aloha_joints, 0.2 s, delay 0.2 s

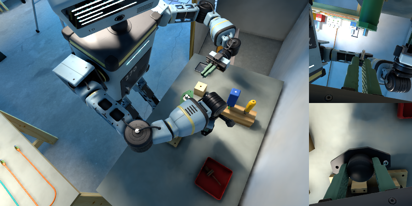R joints 105 15 -93 78 -95 84 -124, 540 -42 910, 1 1 -100, 14 -99 -1, 41. L joints 81 59 -72 101 -24 65 -91, 418 150 1023, -27 -95 -16, 96 -27 -1, 8. Torso joints 449. Base. Camera 594 -385 1673, -40 35 -85, 82 56 -15
[1.410, 1.034, -1.256, 1.765, -0.419, 1.133, -1.592, 0.07, 1.840, 0.254, -1.622, 1.363, -1.658, 1.458, -2.167, 0.37, 0.449, 0.000, 0.000, 0.000]

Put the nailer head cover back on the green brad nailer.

[1.410, 1.034, -1.256, 1.765, -0.419, 1.133, -1.592, 0.00, 1.970, 0.274, -1.536, 1.534, -1.553, 1.597, -2.014, 0.29, 0.449, 0.000, 0.000, 0.000]
